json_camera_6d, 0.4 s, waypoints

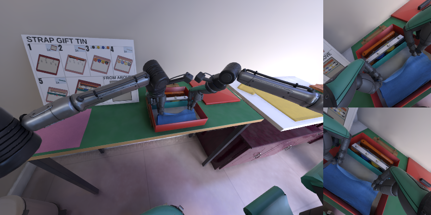R 144 0 528, -16 85 49, -34 -52 78, 0, tips 14 46 125, 23 49 125, 7 57 127, -10 43 56, -22 42 51. L -3 14 493, 7 83 55, 15 54 -83, 0, tips 15 -36 124, 23 -47 125, 6 -46 125, -10 -43 57, -22 -42 51. Base. Head -22 30. Camera 396, 9 -72 -69
{"right": {"position": [0.144, 0.000, 0.528], "rotation": [-0.925, 0.041, -0.379, -0.344, -0.517, 0.784], "gripper": 0.000, "thumb": [0.014, 0.046, 0.125], "index": [0.023, 0.049, 0.125], "middle": [0.007, 0.057, 0.127], "ring": [-0.010, 0.043, 0.056], "little": [-0.022, 0.042, 0.051]}, "left": {"position": [-0.003, 0.014, 0.493], "rotation": [0.986, -0.143, 0.088, 0.152, 0.537, -0.830], "gripper": 0.000, "thumb": [0.015, -0.036, 0.124], "index": [0.023, -0.047, 0.125], "middle": [0.006, -0.046, 0.125], "ring": [-0.010, -0.043, 0.057], "little": [-0.022, -0.042, 0.051]}, "base": [0.000, 0.000, 0.000], "head": [-0.388, 0.530]}

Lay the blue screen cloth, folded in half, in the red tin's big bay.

{"right": {"position": [0.143, 0.000, 0.531], "rotation": [-0.927, 0.046, -0.373, -0.342, -0.515, 0.786], "gripper": 0.017, "thumb": [0.016, 0.032, 0.124], "index": [0.024, 0.062, 0.125], "middle": [0.006, 0.065, 0.125], "ring": [-0.010, 0.040, 0.065], "little": [-0.021, 0.039, 0.059]}, "left": {"position": [-0.003, 0.013, 0.496], "rotation": [0.986, -0.145, 0.087, 0.152, 0.535, -0.831], "gripper": 0.019, "thumb": [0.015, -0.029, 0.125], "index": [0.024, -0.064, 0.126], "middle": [0.006, -0.065, 0.125], "ring": [-0.010, -0.040, 0.065], "little": [-0.022, -0.040, 0.055]}, "base": [0.000, 0.000, 0.000], "head": [-0.388, 0.530]}
